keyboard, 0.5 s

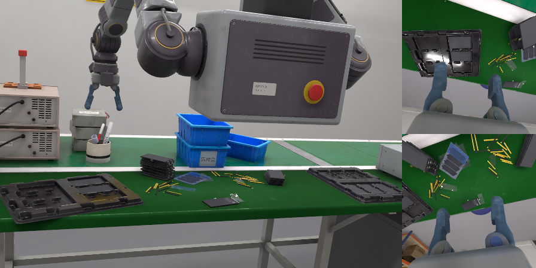R 80 200 1289, 0 100 0, 95 0 33, 72. L -254 207 1202, 0 100 0, 95 0 32, 72. Base. Camera 439, 2 21 98, 100 -10 0

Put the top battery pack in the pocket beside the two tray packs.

L> d6 f2 w5 q1 B -1 2 0.0
